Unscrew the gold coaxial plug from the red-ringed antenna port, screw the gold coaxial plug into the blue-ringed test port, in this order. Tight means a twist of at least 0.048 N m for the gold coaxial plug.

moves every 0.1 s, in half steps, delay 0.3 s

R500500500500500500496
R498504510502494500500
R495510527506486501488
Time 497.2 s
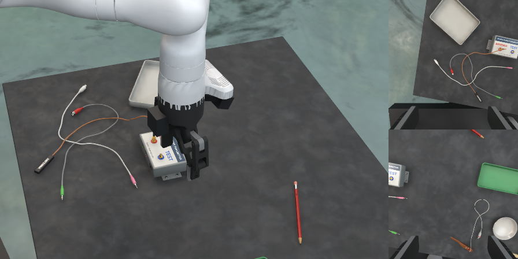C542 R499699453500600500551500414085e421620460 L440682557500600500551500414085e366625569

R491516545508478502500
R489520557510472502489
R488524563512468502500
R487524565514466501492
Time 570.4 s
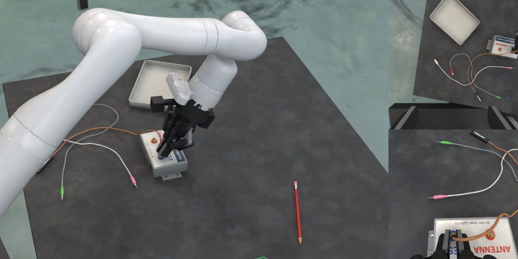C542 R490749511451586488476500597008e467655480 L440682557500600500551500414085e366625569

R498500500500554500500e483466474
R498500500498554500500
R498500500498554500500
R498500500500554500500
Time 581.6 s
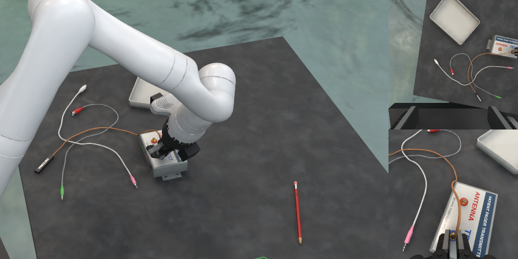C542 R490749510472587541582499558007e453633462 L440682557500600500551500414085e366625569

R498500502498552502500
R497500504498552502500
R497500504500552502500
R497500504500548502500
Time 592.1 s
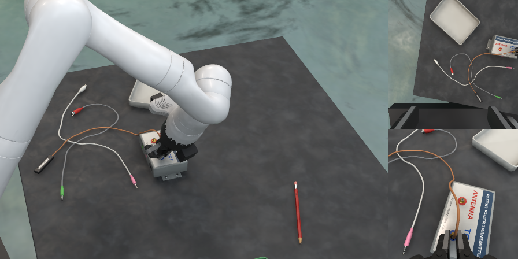C542 R490749509474587543585499553007e451631460 L440682557500600500551500414085e366625569

R497500504498552502500
R497502504500552502500
R497502504500548502500
R497502504500528502500
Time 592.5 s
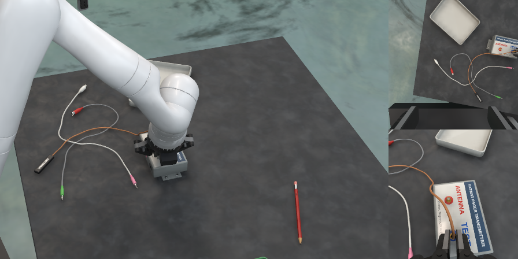C542 R489749509496587550600499509007e437623456 L440682557500600500551500414085e366625569

R500502502500508502500
hold
hold
R500500502500496502507
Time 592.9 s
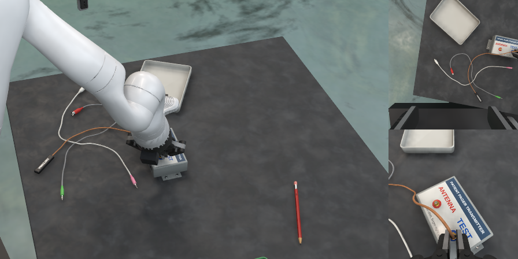C542 R489749509511586549598499480007e431621454 L440682557500600500551500414085e366625569

R500500502500494502500
R500502502500490500500
R500502502500484500500
R502500500500470500500
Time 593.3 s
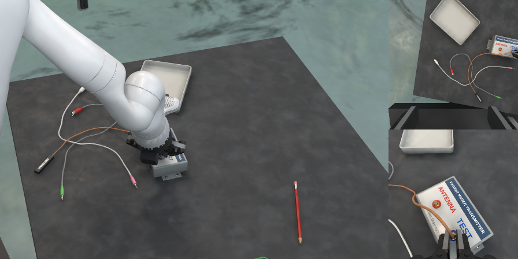C542 R489749509510587549598500481007e431621455 L440682557500600500551500414085e366625569

R506498501502456500500
R504500501502448500500
R502502498500446500500
R504500499500446500500
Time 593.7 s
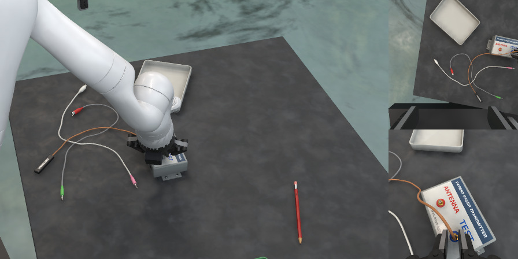C542 R489749510503587550600500494015e435622456 L440682557500600500551500414085e366625569

R504500501500446502500
R504500501500448502500
R504500503500448500500
R502502502500446500500
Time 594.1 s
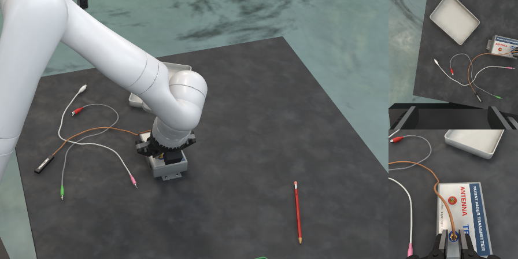C542 R489749510481587546592500539015e448629459 L440682557500600500551500414085e366625569

R502502502500446500500
R502502502500448502500
R501500504500448502500
R502502502500448500500
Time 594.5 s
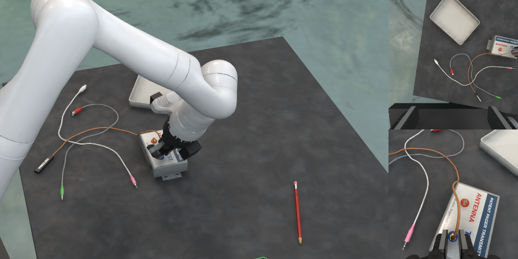C542 R490749510465587534569500572015e457636463 L440682557500600500551500414085e366625569

R501502504500448500500
R499502504500448502500e521540537
R499500504500446502500
R499500504500446500500
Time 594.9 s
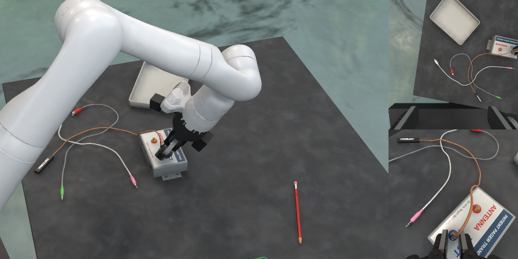C542 R491749510455587520540500591015e463642467 L440682557500600500551500414085e366625569

R499502506500448500492
R499502504500448500500
R499502504500452500500
R498500502498472500500
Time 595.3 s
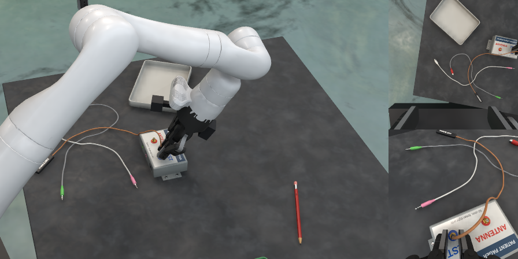C542 R491749511450587501501500600015e467651474 L440682557500600500551500414085e366625569

R500500502498496500500
R500500500500524500500
R500500498502542500497
R500500498502552500500
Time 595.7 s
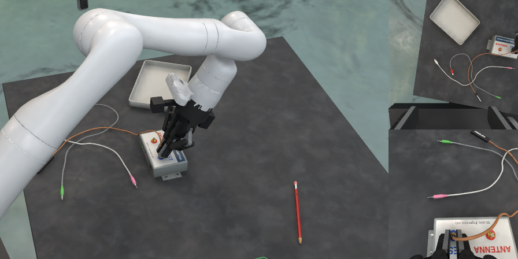C542 R491749511453587484469500595008e467656480 L440682557500600500551500414085e366625569

R498500500500554500500
R498500500498554500500
R498500500498554502500
R498500500500554502500
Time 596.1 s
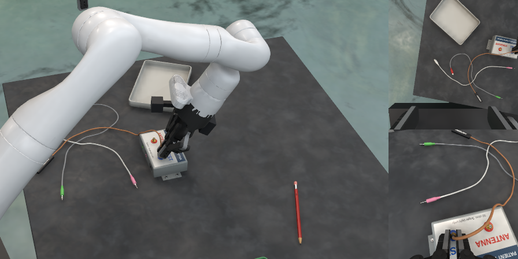C542 R491749511450587498495499600008e467651475 L440682557500600500551500414085e366625569

R498500500500552500500
R498500500500552500500
R498500500498554502500
R498500500498554502500
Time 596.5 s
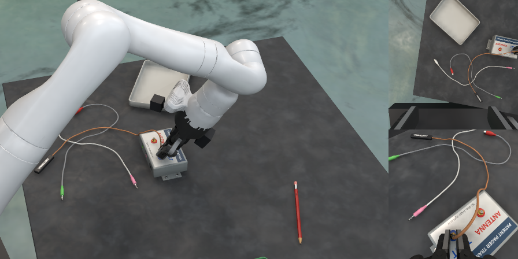C542 R491749510454587519537500593007e464643468 L440682557500600500551500414085e366625569

R498500500500552502500
R496500501500552502500
R496500501498554502500
R496500501498554502500
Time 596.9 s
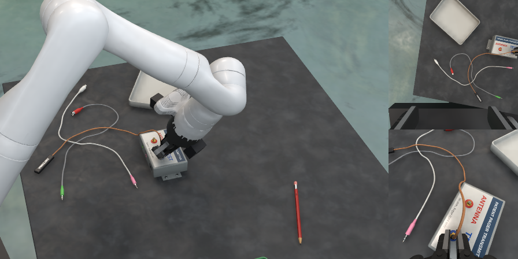C542 R490749510465587536572500570007e456635462 L440682557500600500551500414085e366625569

R498500502498552502500
R497500504500552502500
R497500504500552502500
R497500504500552502500
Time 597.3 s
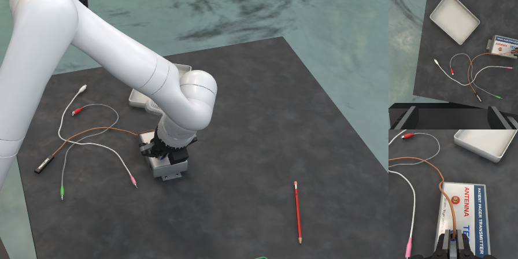C542 R490749509483586547594500534007e446628457 L440682557500600500551500414085e366625569

R497500504500548502500
R498500502500528502500
R500500502500508502500
hold
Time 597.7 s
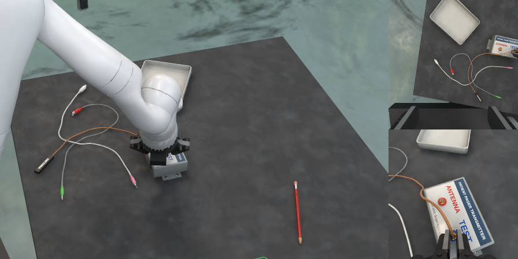C542 R489749509504586550600500493007e435622454 L440682557500600500551500414085e366625569

hold
R500500502500496500507
R500500502500494500500
R500500502500490500500
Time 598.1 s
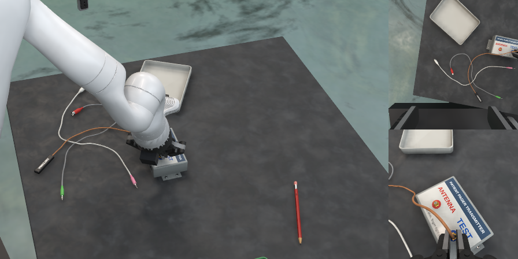C542 R489749509510586549598500480007e431621454 L440682557500600500551500414085e366625569

R500500502500486500500
R502502500500470500500
R504500499500454500500e542520516
R504500499500448500500
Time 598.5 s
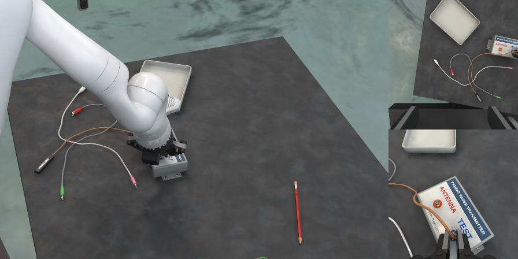C542 R489749510508586550599500484012e432621454 L440682557500600500551500414085e366625569

R502502498500448502500
R504502501500446502500
R504500501500446500500
R504500501500448500500
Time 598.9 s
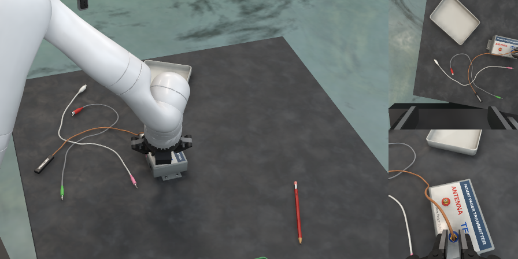C542 R489749510491587549598500519015e443626458 L440682557500600500551500414085e366625569

R502502502500448502500
R502502502500446502500
R502502502502446500500
R504500503502448500500
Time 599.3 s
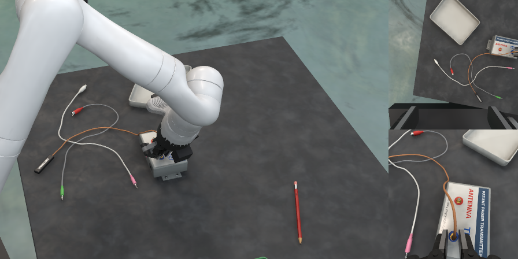C542 R490749510475587543585500552015e450631460 L440682557500600500551500414085e366625569

R502502502500448502500
R501500504500448502500
R501502504500448500500
R499502504500448500500
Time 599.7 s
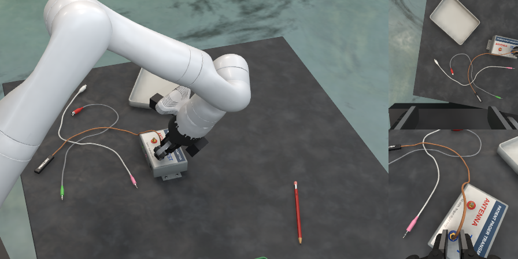C542 R490749510460587529558499582015e460639464 L440682557500600500551500414085e366625569

R499502504498446500500
R499502504498446500500
R497500506500448500492
R500502502500448500500
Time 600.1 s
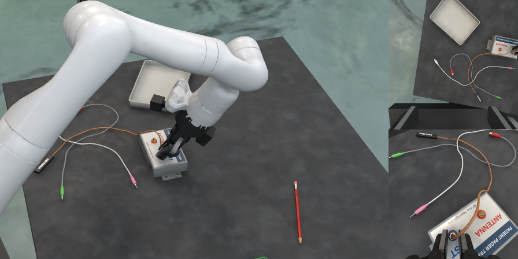C542 R491749511451587508516500599015e467649472 L440682557500600500551500414085e366625569

R499500504500452500500
R497500504500472502500
R500500502500496500500
R500500500500524500500
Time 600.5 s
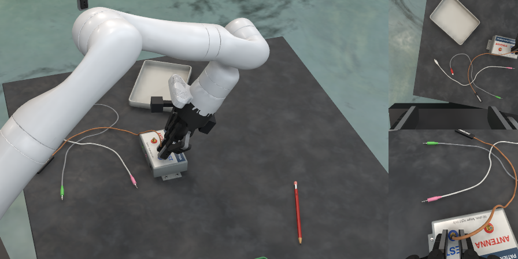C542 R491749511451587491481500598014e468654478 L440682557500600500551500414085e366625569

R500500500500544500497
R500500498500552500500
R498500498500554500500
R498500500500554500500
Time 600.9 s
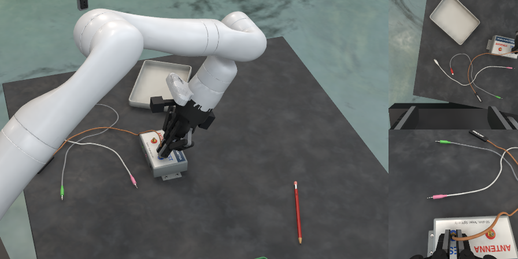C542 R491749511451586490480500598008e468653477 L441682557500600500551500414085e366625569

R498500500500554500500
R498500500500554502500
R498500500498554502500
R498500500498552500500
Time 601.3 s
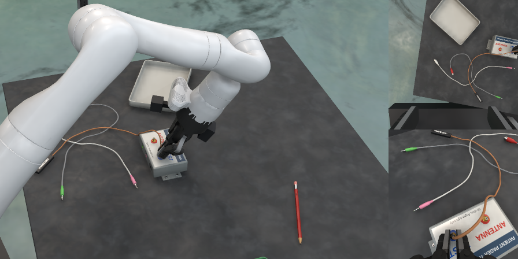C542 R491749511451587509517500599007e466647471 L440682557500600500551500414085e366625569

R498500500500552500500
R498500500500552502500
R498500500498554502500e459468490
R496500501498554502500
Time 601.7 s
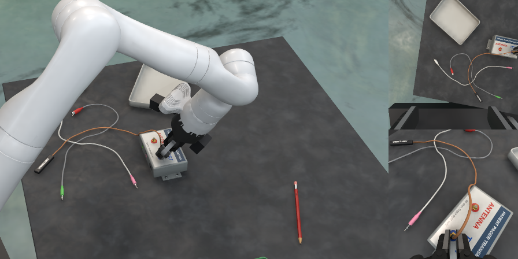C542 R490749510459587528555499583007e460639464 L440682557500600500551500414085e366625569

R496500501498552502500
R496500501500552502500
R498500502500552502500
R497500504498552502500
